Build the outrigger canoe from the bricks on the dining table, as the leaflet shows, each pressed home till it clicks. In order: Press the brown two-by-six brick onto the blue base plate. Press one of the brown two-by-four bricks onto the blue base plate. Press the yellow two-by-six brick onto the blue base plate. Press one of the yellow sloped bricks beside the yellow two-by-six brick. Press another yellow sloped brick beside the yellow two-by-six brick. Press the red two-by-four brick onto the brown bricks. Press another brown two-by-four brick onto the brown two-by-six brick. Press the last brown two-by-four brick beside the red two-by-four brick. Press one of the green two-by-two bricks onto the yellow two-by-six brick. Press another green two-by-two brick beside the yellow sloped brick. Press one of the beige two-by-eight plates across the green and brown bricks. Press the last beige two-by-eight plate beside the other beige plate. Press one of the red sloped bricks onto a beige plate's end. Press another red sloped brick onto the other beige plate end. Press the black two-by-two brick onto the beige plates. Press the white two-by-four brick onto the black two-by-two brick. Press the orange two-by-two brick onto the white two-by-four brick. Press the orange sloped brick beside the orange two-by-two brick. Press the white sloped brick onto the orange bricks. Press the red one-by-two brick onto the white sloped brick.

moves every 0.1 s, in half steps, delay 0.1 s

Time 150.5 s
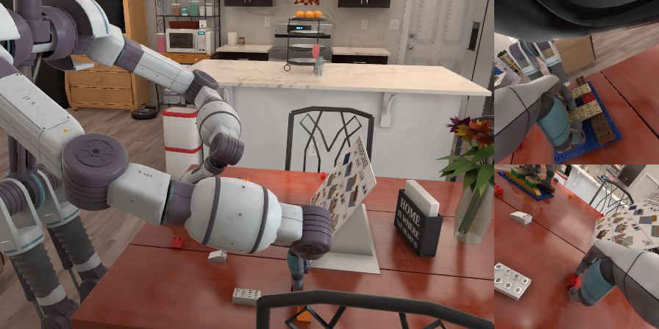C521 R534661465500600500517500599012t521535653i524581655m509554580e429573434 L462655564507598516599495487012t525465633i526420634m509444579e456575650

Li500500499
L500502500t500501500i500499500
L500496500t500501500
L500486500t500502500i500499500
L500474500500496500500t501506500i500495499m500500501
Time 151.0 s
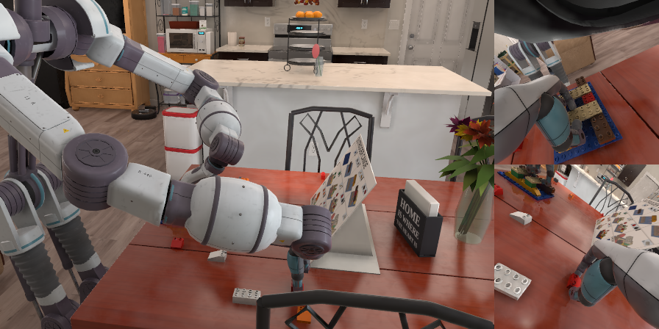C521 R534661465500600500517500599012t521535653i524581655m509556579e429573434 L462654564507598516599495487015t524466633i526419635m509444579e456575650

L500466500500486500500t500509502i499491500m500501506
L500468502498470502500t499510503i498489503m500500507
L502476502493452503500t496510509i497489509m500500507e482484543
L500486502491438502500t496510513i497489513m500500507
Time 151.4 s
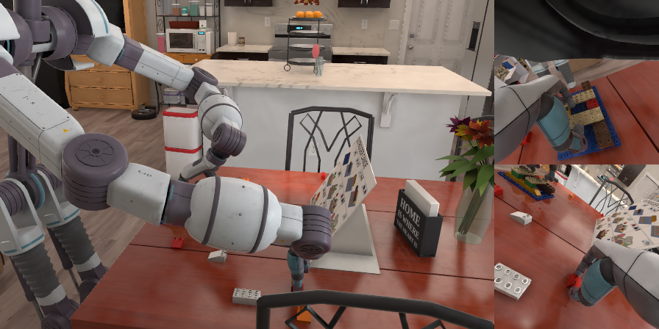C521 R534661465500600500517500599012t521535653i524581655m509556579e429573435 L462648564505599516600495501029t524476636i525409636m509444585e455573653

L500494502492430500500t498509514i498489516m500501506
L500500500490428500500t501509511i499492511m500501505
L500502502490426498500i499495506
L500502502490426498500t502503502i500499501
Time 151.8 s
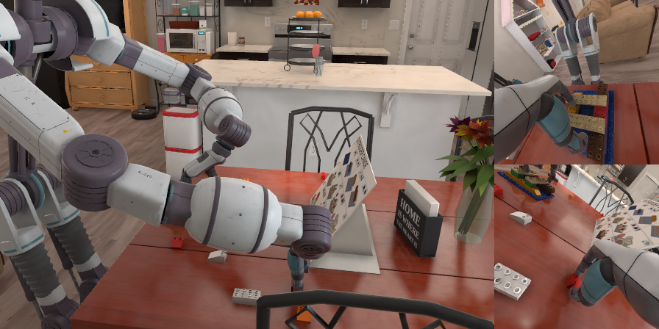C521 R534661465500600500517500599012t521535653i524581655m509556579e429573434 L462647564498599511588497547048t522489652i522395654m509445592e448570664

L500500502489426496500e440470572
L500500502489426494500
L500500502491424492500t498501500
Rt504523493 L496502501491430492500
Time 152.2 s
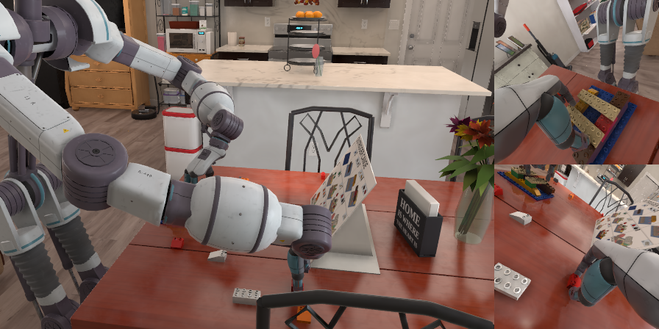C521 R534661465500600500517500599012t521535653i524581655m509556579e429573434 L462646564497600505553498585050t523490653i522394654m509446593e437566678

L496502501493442493500
L498500500495460495500
L500500500496476497500
L500508500
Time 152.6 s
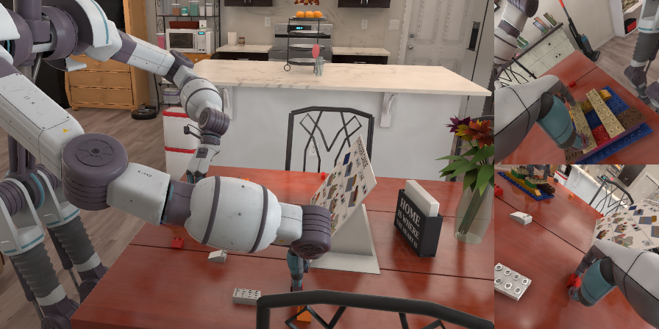C521 R534661465500600500517500599013t522535653i524581655m509556579e429573434 L462647564499600501519499598051t521491653i522394654m509446593e428561687

L500518500
L498530500500500498500
L496542499504500499500
L493548503500502500500t499498500i500498500
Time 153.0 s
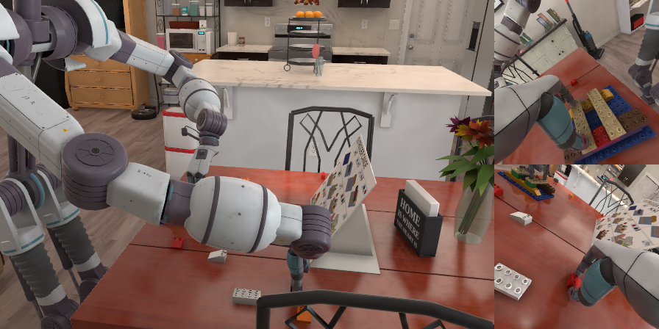C521 R534661465500600500517500599013t522535653i524581655m509556579e429573435 L462648564501600502516498599051t522492653i521395654m509446593e427561687

L495546507489502504500
L498546510487502504500t500495501i501495501
L503546507491502502500
L504536503494502501500t500495502i501496501
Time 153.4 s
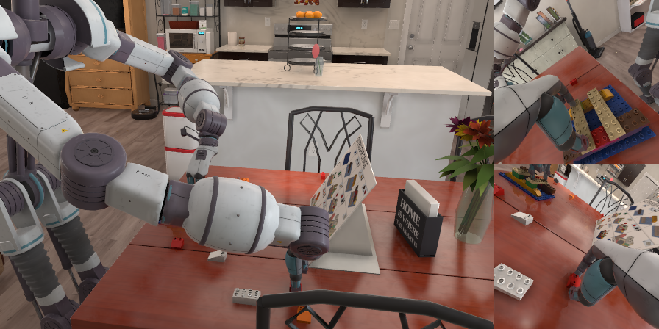C521 R533661465500600500517500599013t522535653i524581655m509556579e429573435 L462648564501600503515497599051t521492652i521395654m509446593e427561687

L502520502
L499504504i501496500
L500488502i501496500e496484509
L502478490t500496500i501502500
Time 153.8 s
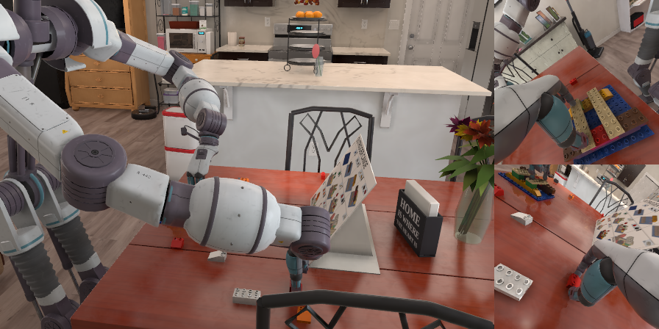C521 R534661465499600500517500599013t522535653i524580655m509556579e429574434 L462647564501600503516497599049t521489654i521393655m509446593e427561687

L511470476t501490499i501513500m500500496
L512476470t501481498i501522499
L511486476t500505499i499497499m500500501
L505496485i499489500
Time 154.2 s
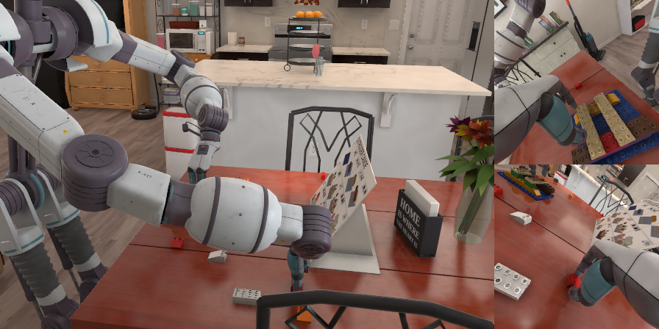C521 R534661465500600500517500599013t522535653i524580655m509556579e429574434 L464642560501600500516500599028t522475653i523408655m509445589e429561686

hold
Lt500506500i500496500
hold
hold
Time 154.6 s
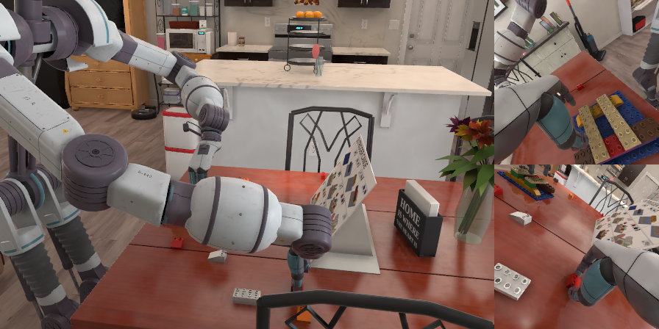C521 R534661465500600500517500599013t522535653i524580655m509556579e429573434 L464642559501600500516500599050t522490653i521394655m509446593e430562685

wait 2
L498484512t500496497i500503498
L498468524t501492490i501507492
L495466536t502488483i502509487
L495480538t502491483i503509483
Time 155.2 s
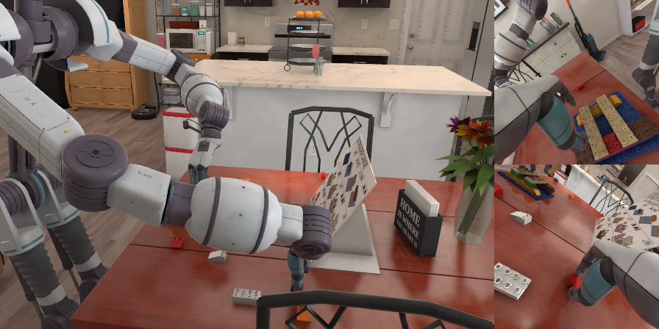C521 R534661465500600500517500599013t522535653i524580655m509556579e429573434 L464639561501600500516500599043t522486650i522398652m509445593e429559687

L497492528t501495490i501505490
Lt501496496i501503494
Li500501501
L500500498t501491498i501507500m500500497
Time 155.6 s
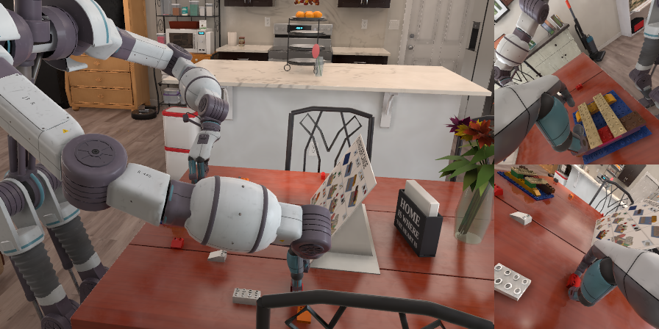C521 R534661465500600500517500599013t522535653i524580655m509556579e429573434 L464636566501600500516500599029t524476634i524408636m509445593e426554691

Lt499500500i500502499m499500500
Lt500497499i501505496m500500499
Lt500503501i500499499m500500502
L498502502t500502500i500498500
